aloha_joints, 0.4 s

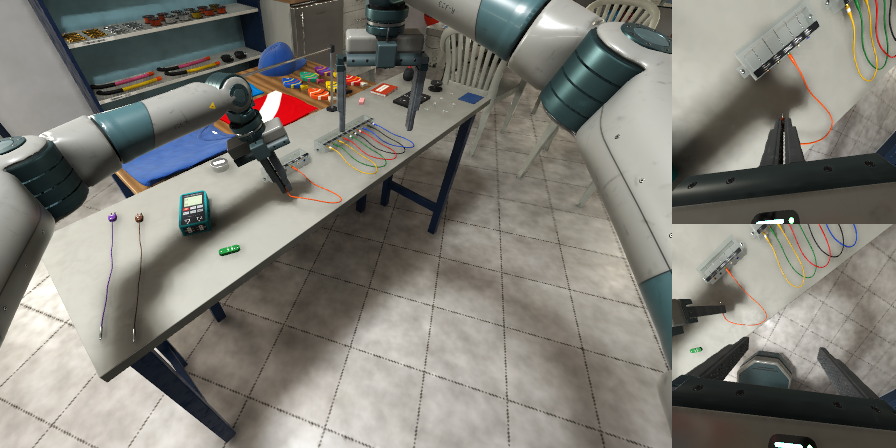R joints 100 15 -81 62 -87 105 -132, 732 -100 231, 0 0 -100, 0 -100 0, 128. L joints 85 26 -84 69 -86 76 -123, 764 111 46, 8 -31 -95, 24 -92 32, 4. Torso joints 610. Camera 138 -2 537, 70 -2 -71, -3 -100 0
[1.476, 0.446, -1.469, 1.200, -1.499, 1.322, -2.154, 0.03, 1.746, 0.263, -1.406, 1.079, -1.522, 1.833, -2.305, 1.00, 0.610]

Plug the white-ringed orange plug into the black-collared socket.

[1.443, 0.432, -1.493, 1.207, -1.657, 1.060, -1.648, 0.00, 1.745, 0.263, -1.407, 1.079, -1.522, 1.833, -2.305, 1.00, 0.610]
